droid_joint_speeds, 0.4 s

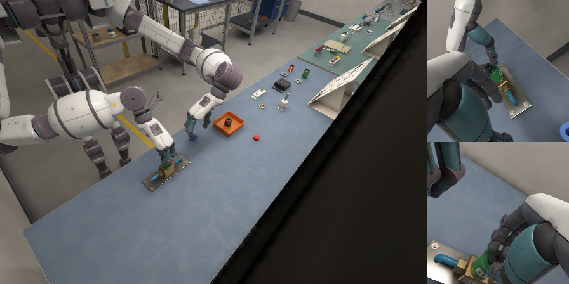R joints 80 21 -71 98 32 -88 67, 749 64 124, -1 -1 -100, 100 1 -1, 15, tips 20 40 153, 35 76 154, 10 76 154. L joints 72 41 -41 81 92 -90 -61, 747 244 165, 1 0 -100, 0 100 0, 52, tips 21 -22 153, 30 -94 155, 6 -94 155. Torso joints 519. Camera 1213 -183 804, -43 50 -75, 68 73 9

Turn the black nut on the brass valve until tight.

[0.01, 0.04, 0.00, 0.01, 0.07, 0.15, -0.21, 0.86, -0.034, -0.081, 0.033, 0.008, 0.036, 0.012, 0.004, 0.043, 0.020, 0.00, 0.00, 0.00, 0.00, 0.00, 0.00, 0.00, 0.56, 0.000, 0.000, 0.000, 0.000, 0.000, 0.000, 0.000, 0.000, 0.000, 0.000]
